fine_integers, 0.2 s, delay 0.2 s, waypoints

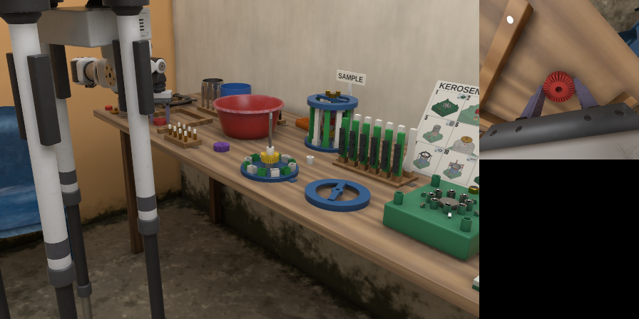R 726 349 21, 0 -2 -100, -55 84 -1, 55. Base. Camera -674 -963 558, 78 51 -35, 55 -84 0
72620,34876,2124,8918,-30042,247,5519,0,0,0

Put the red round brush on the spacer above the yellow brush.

72571,34849,4824,8786,-30086,253,4479,-70,8,-1
